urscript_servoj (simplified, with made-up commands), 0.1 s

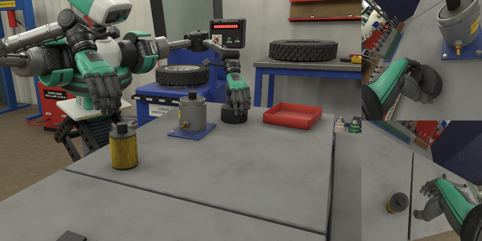R joints 117 64 -87 100 -104 76 -139, 594 -290 177, 0 1 -100, 100 -6 0, 54, tips 15 12 124, 21 81 126, 4 81 125, -12 82 122, -27 84 109. L joints 128 70 -120 104 100 -45 -4, 559 273 47, 0 -1 -100, -83 56 -1, 94, tips 15 6 124, 21 -105 124, 3 -102 126, -13 -98 122, -28 -98 105. Torso joints 179. Base. Camera 1255 -670 369, -69 66 -30, 69 72 -2
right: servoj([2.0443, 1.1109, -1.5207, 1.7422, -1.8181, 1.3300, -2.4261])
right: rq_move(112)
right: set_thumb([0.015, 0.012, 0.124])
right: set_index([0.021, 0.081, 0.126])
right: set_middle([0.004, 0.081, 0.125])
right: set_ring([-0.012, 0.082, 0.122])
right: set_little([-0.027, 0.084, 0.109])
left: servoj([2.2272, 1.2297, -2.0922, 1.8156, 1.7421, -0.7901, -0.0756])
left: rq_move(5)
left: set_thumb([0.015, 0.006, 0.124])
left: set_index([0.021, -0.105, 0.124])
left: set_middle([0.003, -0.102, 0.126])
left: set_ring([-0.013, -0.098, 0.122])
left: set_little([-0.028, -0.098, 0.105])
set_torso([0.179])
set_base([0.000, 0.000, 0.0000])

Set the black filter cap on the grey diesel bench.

right: set_thumb([0.015, 0.012, 0.125])
right: set_index([0.021, 0.082, 0.126])
left: servoj([2.2292, 1.2282, -2.0933, 1.8166, 1.7362, -0.7926, -0.0663])
left: rq_move(1)
left: set_thumb([0.015, 0.007, 0.124])
left: set_index([0.021, -0.106, 0.124])
left: set_middle([0.003, -0.103, 0.126])
left: set_ring([-0.013, -0.100, 0.123])
left: set_little([-0.028, -0.100, 0.104])
set_base([0.000, 0.000, 0.0002])
